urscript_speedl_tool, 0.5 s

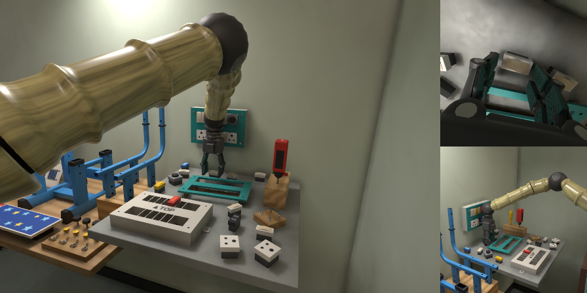R -22 353 943, 0 100 0, 96 0 -29, 58. Base. Camera 394, 1 25 97, 100 -3 0

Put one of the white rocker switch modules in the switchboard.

speedl(in_tool([0.001, 0.001, 0.000, -0.02, 0.00, 0.00]), a=5)
rq_move(174)
set_base([0.000, 0.000, 0.000])
